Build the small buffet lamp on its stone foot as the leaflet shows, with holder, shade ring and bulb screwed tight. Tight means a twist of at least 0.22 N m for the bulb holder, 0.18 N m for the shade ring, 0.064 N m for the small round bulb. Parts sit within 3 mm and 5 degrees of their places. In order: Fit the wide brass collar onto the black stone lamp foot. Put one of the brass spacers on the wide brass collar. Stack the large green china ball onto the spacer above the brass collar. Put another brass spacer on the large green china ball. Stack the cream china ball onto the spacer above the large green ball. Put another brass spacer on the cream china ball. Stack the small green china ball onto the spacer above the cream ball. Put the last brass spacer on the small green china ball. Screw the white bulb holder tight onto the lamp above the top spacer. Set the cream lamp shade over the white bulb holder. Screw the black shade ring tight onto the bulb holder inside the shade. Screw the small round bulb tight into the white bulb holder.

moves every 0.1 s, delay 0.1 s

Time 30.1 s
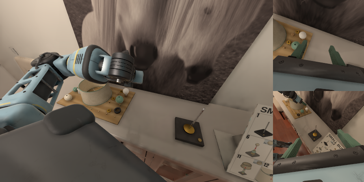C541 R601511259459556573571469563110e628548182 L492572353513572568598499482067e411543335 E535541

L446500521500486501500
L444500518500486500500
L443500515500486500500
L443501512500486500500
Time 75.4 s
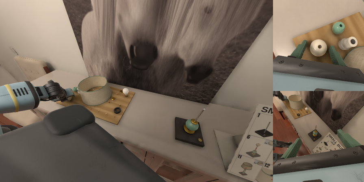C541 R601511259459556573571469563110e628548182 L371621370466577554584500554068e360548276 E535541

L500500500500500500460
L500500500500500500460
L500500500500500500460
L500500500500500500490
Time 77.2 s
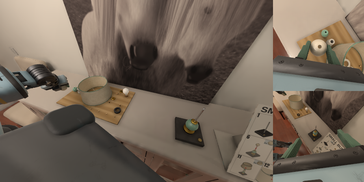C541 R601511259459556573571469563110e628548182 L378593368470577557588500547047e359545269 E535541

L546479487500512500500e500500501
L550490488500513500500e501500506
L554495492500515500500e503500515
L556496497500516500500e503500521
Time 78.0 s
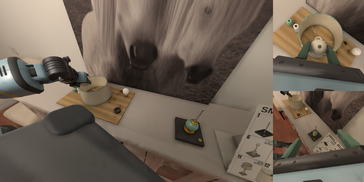C541 R601511259459556573571470563110e628547181 L423583364495577564600501507047e362544282 E535541

L555495505501513499500
L555497502500513499500
L555497499500512500500
L555497496500511500500
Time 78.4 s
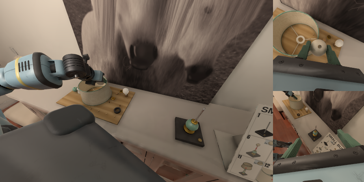C541 R601511259460556573571469563110e628548182 L447582366509577564599500486047e369545299 E535541

L554497492500511500500
L554497489500511500500
L553497486500511500500e532498533
L552497484500511500500
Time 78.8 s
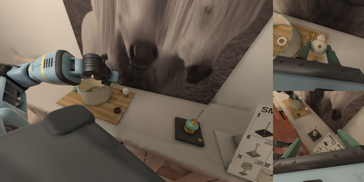C541 R601511259460556573571469563110e628548182 L471581362519577561596500470047e382545316 E535541

L552497481501511500500
L550499477500510500500
L549497474500511499500
L546496472500511500500e540497521
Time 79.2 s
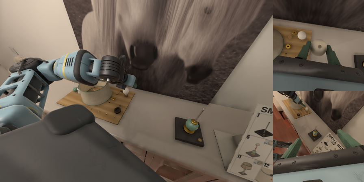C541 R601511259460556573571469563110e628548182 L493580354528577558590500456047e399545329 E535541

L545497469500512500500e542494518
L544496467500512500500e543495515
L542495464500512500500e543496513
L540496461500513500500e543495510
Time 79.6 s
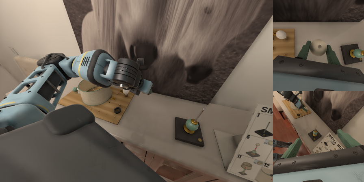C541 R601511259460556573571469563110e629548182 L513578340538577552580500440047e417544338 E535541

L538494460500514500500e543494507
L537491459500515500500e541493505
L538491461500516500500e541494502
L541489464500516499500e542493499
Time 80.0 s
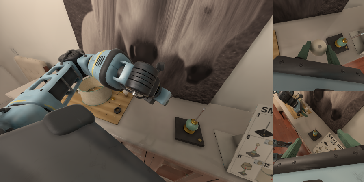C541 R601511259459556573571470563110e628548182 L529575322548577543566501425047e436541341 E535541

L544489469500516500500e542493497
L545489476500514500500e540494495
L541489482499512499500e533495494
L535492486500510499500
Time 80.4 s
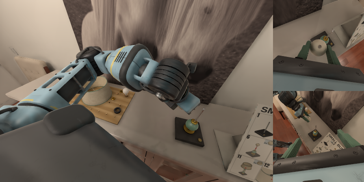C541 R601511259460556573571469563110e628548182 L549571310556577531548500412047e455538340 E535541

L526495490500508500500
L517496493500505500500
L508498497
hold
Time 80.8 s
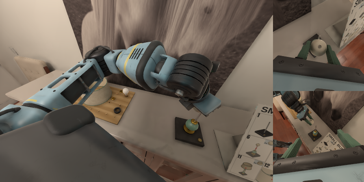C541 R601511259459556573571469563110e628548182 L559569306559577525538500408047e464537338 E535541

hold
hold
hold
L508500504
L516501507
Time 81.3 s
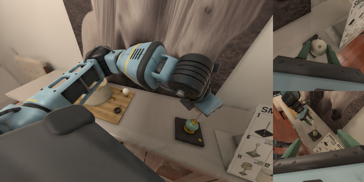C541 R601511259459556573571469563110e628548182 L559569306559577525539500408047e465537338 E535541

L521502508
L521502509
L516503507
L510504504
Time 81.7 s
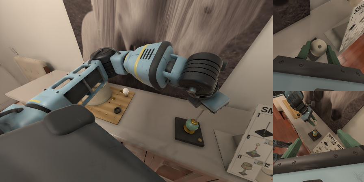C541 R601511259459556573571470563110e628548182 L567569310559577525539500408047e469538336 E535541

L505503502
hold
L500500500
hold
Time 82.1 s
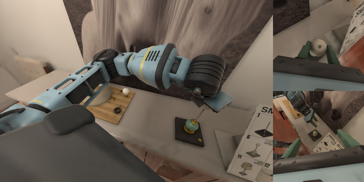C541 R601511259459556573571469563110e628548182 L570571311559577525539500408047e471539336 E535541

hold
L500501500
L500502500
L500504499
L500504499
L500504500
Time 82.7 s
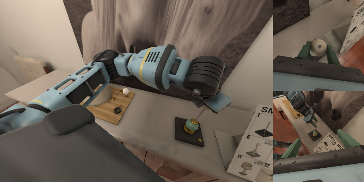C541 R601511259459556573571469563110e628548182 L570572311559577525539500408047e471539336 E535541

L500505500
L500505500
L500505500
L500505500
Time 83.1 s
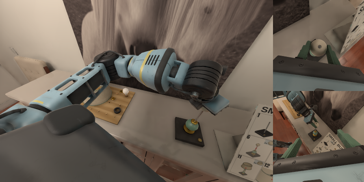C541 R601511259459556573571469563110e628548182 L570574311559577525539500408047e471541336 E535541

L500505500
L500503500
hold
hold
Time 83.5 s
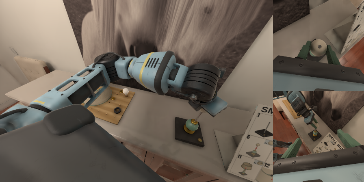C541 R601511259459556573571469563110e628548182 L570576311559577525539500408047e471542336 E535541

L499512500e498504501
L500526500e498511501
L500535500e498519501
L500537500e498521500
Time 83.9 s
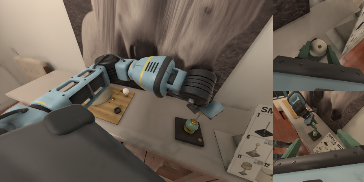C541 R601511259459556573571470563110e628548182 L570581311559577525539500408047e471544336 E535541

L500532501e498518500
L500523501
L500515500
L500507500
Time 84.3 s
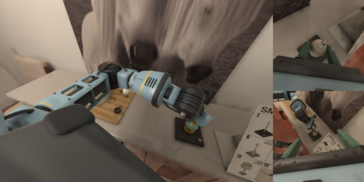C541 R601511259459556573571469563110e628548182 L570595311559577525538500408047e470552336 E535541

hold
hold
hold
L500500500500500500515
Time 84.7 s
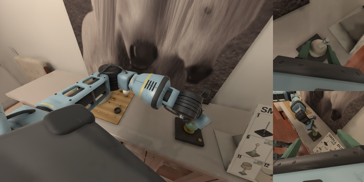C541 R601511259459556573571469563110e628548182 L570597311559577525539500408047e470553336 E535541

hold
hold
hold
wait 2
L493491497
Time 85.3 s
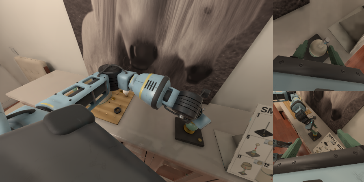C541 R601511259459556573571469563110e628548182 L570597311559577525539500408062e470553336 E535541

L485481495
L478470495500498500500
L473464499500495500500e485477506
L468465509500488500500e482476506
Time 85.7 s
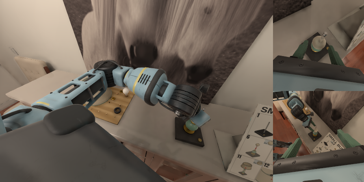C541 R601511259459556573571469563110e628548182 L563588309559577526541500409062e467550337 E535541

L464472520500481500500e480481505
L459483527500476500500e477489505
L455495531500474500500e475495504
L453500532500473500500e474498504
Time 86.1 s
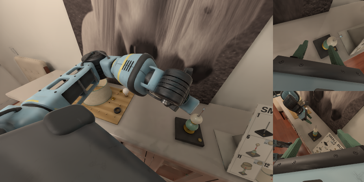C541 R601511259459556573571469563110e628548182 L546577318549576542565500424062e458541340 E535541

L452501532499472500500e474499503
L452501531499472501500e475500502
L453500531500472501500e476496501
L453501530500472500500e473487500
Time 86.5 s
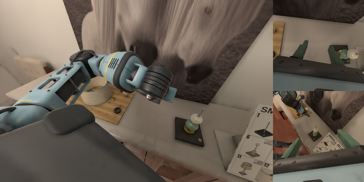C541 R601511259459556573571469563110e629548182 L525577331528577557590500456062e446541341 E535541

L451501530500472500500e471478497
L450499529500472500500e471473494
L451500527500473500500e470474493
L451504527500473501500e473478492
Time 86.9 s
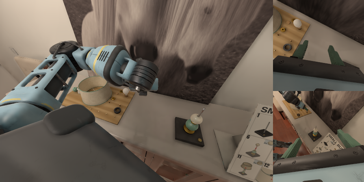C541 R601511259459556573571469563110e628548182 L504578344503577564600499497062e433533340 E535541

L452506527500473501500e474487493
L453511526500473500500e475500495
L454519524499474500495e477512497
L458524523500476500500e480516498
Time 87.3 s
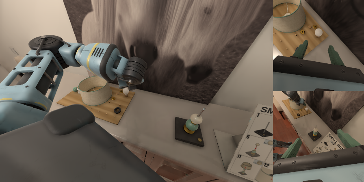C541 R601511259459556573571470563110e628548182 L483582356477577560593500536062e422528337 E535541

L461530521500478500496e485517498
L465536519500480500500e487517498
L468537518500482500496
L468539517500482500500
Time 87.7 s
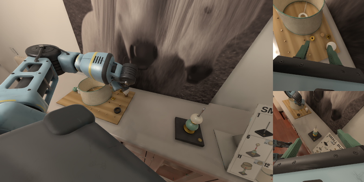C541 R601511259460556573571469563110e629548182 L466595365459577549576500564050e414535336 E535541

L470540515500483500500
L477535512500488500500
L484531509500493500500
L491524506500496500500
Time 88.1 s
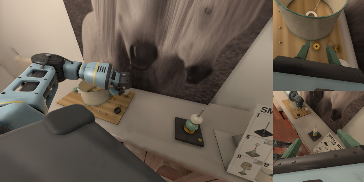C541 R601511259460556573571469563110e629548181 L455612370449577539561500579050e411543335 E535541

L496516504e501503501
L499508502e502499501
hold
hold
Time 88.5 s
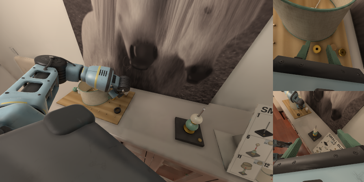C541 R601511259459556573571470563110e628548182 L452618372448577538559500581050e412545336 E535541

hold
L500501500
L500503500500502500500
L500505500500504500500
L500505499
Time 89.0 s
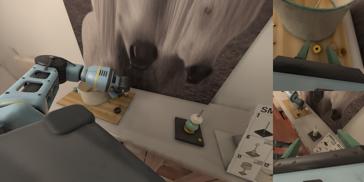C541 R601511259459556573571469563110e628548182 L453618372448577538560500580050e412545336 E535541

L499505499
L500506499
L500506500
L500505500
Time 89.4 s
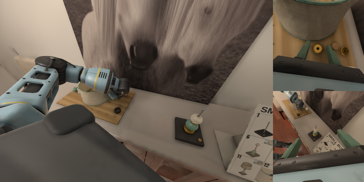C541 R601511259459556573571469563110e628548182 L452621371449577539562500579050e411546336 E535541

L500505500
L500506500
L500506500
L500506500
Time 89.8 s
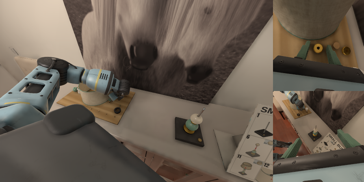C541 R601511259459556573571469563110e628548182 L453623371449577540562500579050e412547336 E535541

L500500500
hold
hold
hold
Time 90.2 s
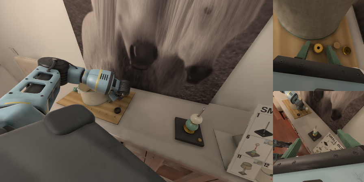C541 R601511259459556573571470563110e628548182 L452623371449576539562501579050e412547336 E535541

hold
hold
hold
L500499500500500500460
L500499500500500500460
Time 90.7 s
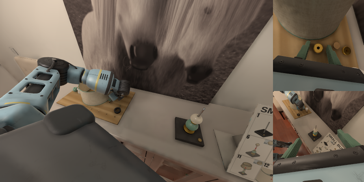C541 R601511259459556573571469563110e628548182 L453623371449577539562500579050e412547336 E535541

L500500500500500500460
L500500500500500500467
hold
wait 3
L500488500
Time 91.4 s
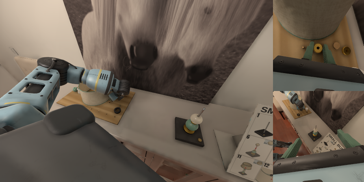C541 R601511259459556573571469563110e628548182 L452623371449577539562500579028e412547336 E535541

L501475499500501500500
L509464495500505500500
L520460489500511500500
L533465483500518500500e507485502
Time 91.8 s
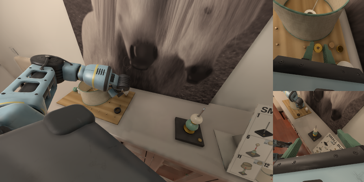C541 R601511259459556573571469563110e629548182 L455611370452577542566500575028e410544335 E535541

L542476478500523501500e516486505
L547482476501525501500e521489507
L549484475500526500500e522489507
L548485474500526500500e523490506
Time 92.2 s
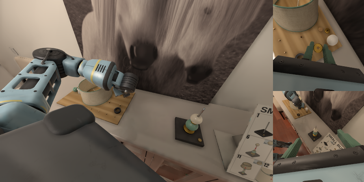C541 R601511259459556573571470563110e628547181 L474600360469576557588500548028e415538337 E535541

L549482474500526500500e524488505
L549483475500526500500e525487504
L549485475500526500500e526488503
L550484474500527500500e526489502
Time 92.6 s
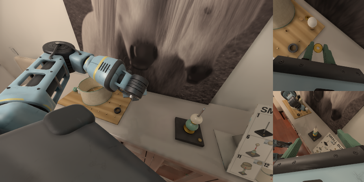C541 R601511259459556573571470563110e628548182 L495593349493576564599500510028e427533339 E535541

L550483473500526500500e527489501
L549484471500526500500e526489500
L548484471500526499500e526487497
L548484470500527500500e524488497
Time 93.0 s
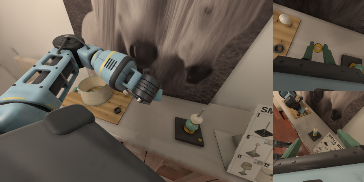C541 R601511259459556573571469563110e628548182 L517586337518576562596500471028e439528339 E535541

L548483470500527500500e523491497
L547483470500526500500e523491496
L547484469499526500500e523491495
L547483470500526499500e521492495
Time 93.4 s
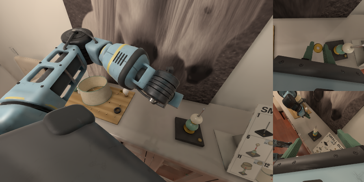C541 R601511259459556573571470563110e628548182 L538579324541577550577501436028e450523338 E535541

L546484470500526499500e521495495
L541486474500523500500e520496495
L534488478500519500500
L524491484500514500500
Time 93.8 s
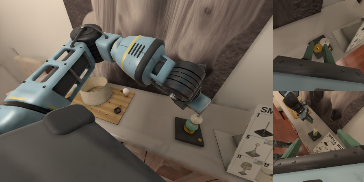C541 R601511259460556573571469563110e628548182 L557573312556577532549501413028e460520335 E535541

L516493489500510499500
L508497495
hold
L500500500
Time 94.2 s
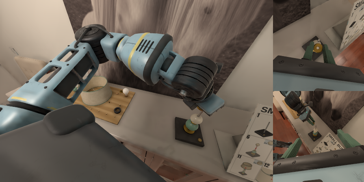C541 R601511259459556573571469563110e628548182 L563570308560576525538500408028e464520334 E535541

hold
L501500501
L509501504
L517503507
L517506507
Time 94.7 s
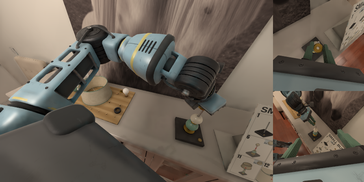C541 R601511259460556573571469563110e629548182 L565570309560576525539500408028e465521334 E535541

L512506505
L506504503500500500500
hold
hold
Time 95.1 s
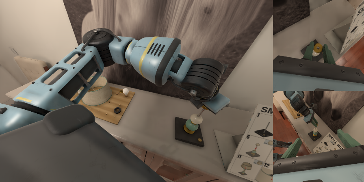C541 R601511259459556573571469563110e628548182 L570573311559576525539500408028e469523333 E535541

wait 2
L500501500
L500502499
L500503499
L500504500
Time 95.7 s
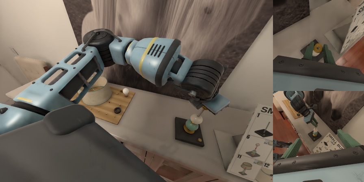C541 R601511259459556573571469563110e628548182 L570573311560576525539500408028e469523333 E535541

L500505500e500500500
L500506500e499498500
L500505500e500500500
L500505500
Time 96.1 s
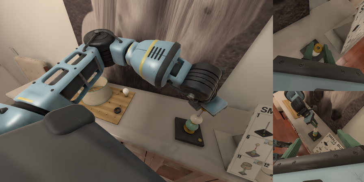C541 R601511259459556573571469563110e628548182 L570576311560576525539500408028e469523333 E535541

L500505500
L500506500
hold
hold
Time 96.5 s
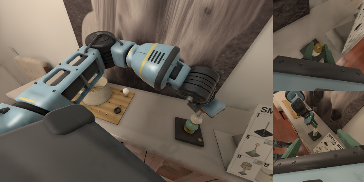C541 R601511259459556573571469563110e628548182 L570578311559576525539500408028e470525334 E535541

hold
L500511500
L500521500
L500524500
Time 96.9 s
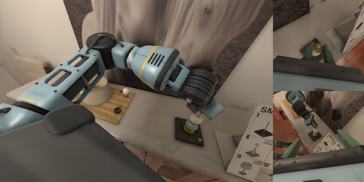C541 R601511259459556573571469563110e629548182 L570581311559576525539500408028e470526334 E535541

L500519501
L500513501
L500507500
hold
